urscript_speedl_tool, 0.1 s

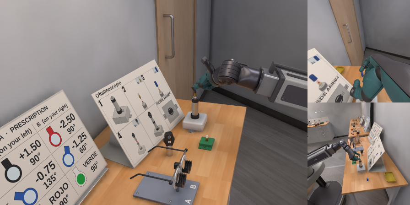R 148 467 1093, -68 65 33, 44 0 90, 10, tips 18 27 104, 17 69 105, 7 36 86, -8 32 78, -18 32 70. Base. Camera 646, -2 44 90, 100 5 0

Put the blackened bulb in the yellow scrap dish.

speedl(in_tool([-0.073, -0.043, 0.018, -0.10, 0.00, 0.03]), a=5)
rq_move(228)
set_thumb([0.000, 0.000, 0.000])
set_index([0.000, 0.000, 0.000])
set_middle([0.000, 0.000, 0.000])
set_ring([0.000, 0.000, 0.000])
set_little([0.000, 0.000, 0.000])
set_base([0.000, 0.000, 0.00])
